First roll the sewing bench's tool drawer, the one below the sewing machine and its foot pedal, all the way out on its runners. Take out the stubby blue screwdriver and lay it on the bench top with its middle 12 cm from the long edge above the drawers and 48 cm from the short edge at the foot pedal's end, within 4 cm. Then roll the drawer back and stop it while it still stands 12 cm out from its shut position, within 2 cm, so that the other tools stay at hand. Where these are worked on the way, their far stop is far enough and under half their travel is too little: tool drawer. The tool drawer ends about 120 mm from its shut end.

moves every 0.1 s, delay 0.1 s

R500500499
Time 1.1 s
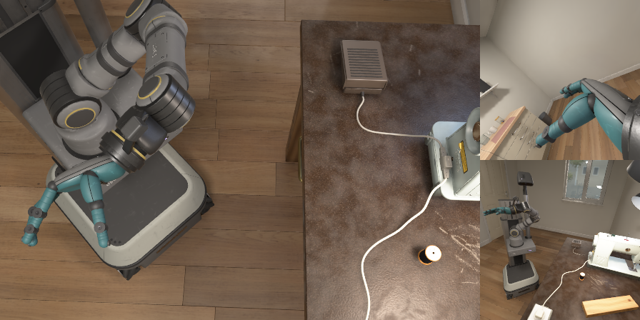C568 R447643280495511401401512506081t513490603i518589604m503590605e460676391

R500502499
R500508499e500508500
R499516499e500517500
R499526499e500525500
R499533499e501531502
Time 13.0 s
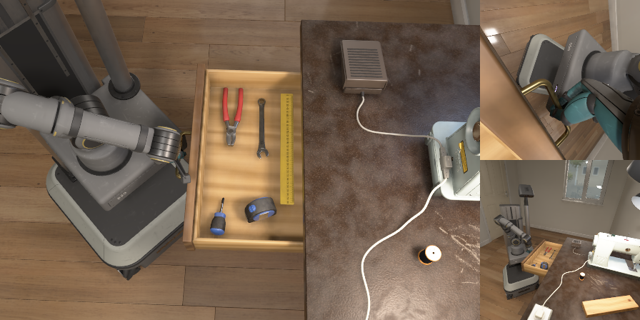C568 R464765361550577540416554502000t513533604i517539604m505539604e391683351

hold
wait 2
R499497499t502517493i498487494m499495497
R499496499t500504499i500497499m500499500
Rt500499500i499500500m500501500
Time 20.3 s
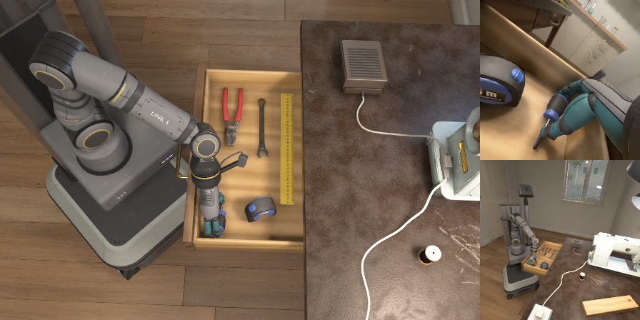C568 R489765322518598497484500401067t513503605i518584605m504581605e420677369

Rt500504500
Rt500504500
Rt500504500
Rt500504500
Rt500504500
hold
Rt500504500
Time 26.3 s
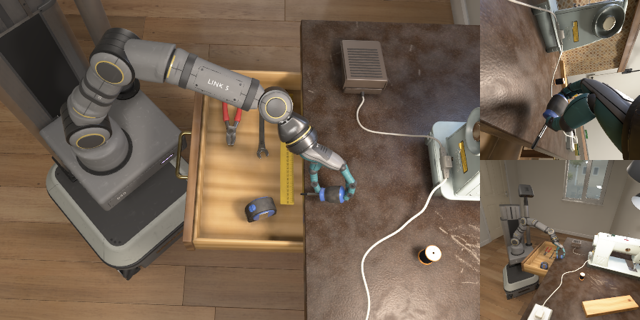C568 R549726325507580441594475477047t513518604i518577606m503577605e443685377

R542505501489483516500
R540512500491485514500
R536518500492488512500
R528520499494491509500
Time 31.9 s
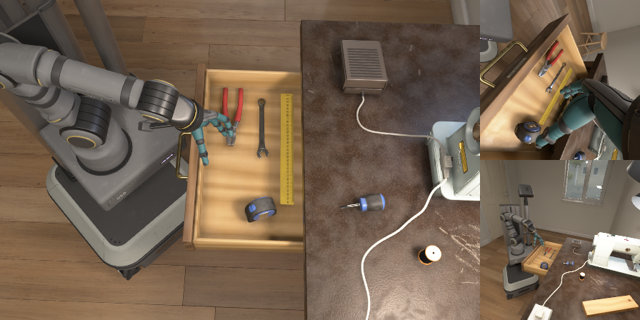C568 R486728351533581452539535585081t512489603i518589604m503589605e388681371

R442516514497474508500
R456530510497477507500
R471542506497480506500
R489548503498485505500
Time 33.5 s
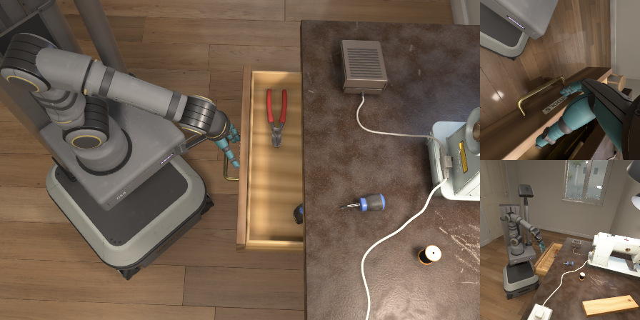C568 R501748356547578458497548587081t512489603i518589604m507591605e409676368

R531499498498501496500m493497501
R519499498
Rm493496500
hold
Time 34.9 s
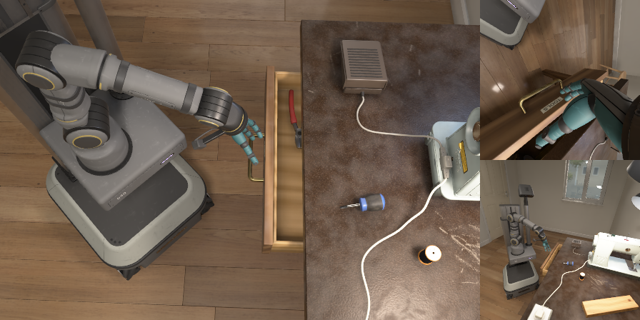C568 R508741356550574455501551586081t512489603i518589604m498586606e414676369

R473464499m505503499
R480473499
R489485499m502502500
hold
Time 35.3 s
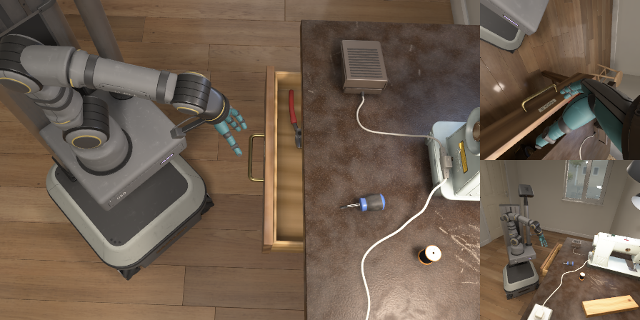C568 R500730356550573455502551586081t512489603i518589604m503589605e402677367

hold
hold
R500499500
hold
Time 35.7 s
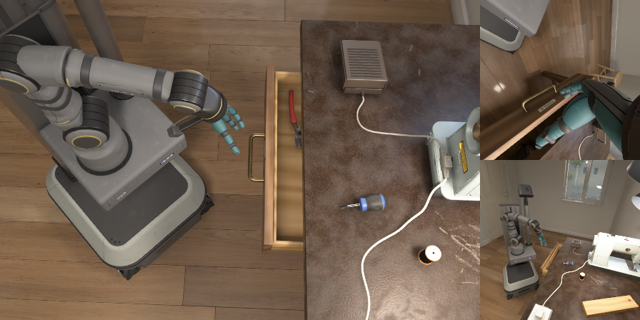C568 R500729356550574455502551586081t512489603i518589604m503590605e401677367

hold
hold
hold
hold
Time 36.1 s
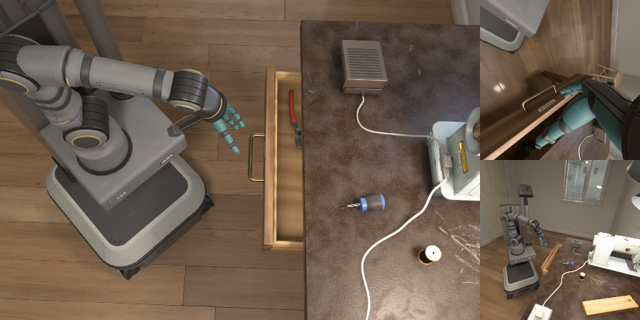C568 R500729356550574455502551586081t512489603i518589604m503590605e401677367

hold
hold
hold
hold
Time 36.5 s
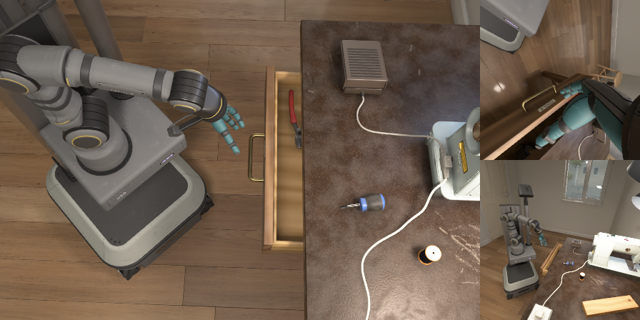C568 R500729356550574455502551586081t512489603i518589604m503590605e401677367

done
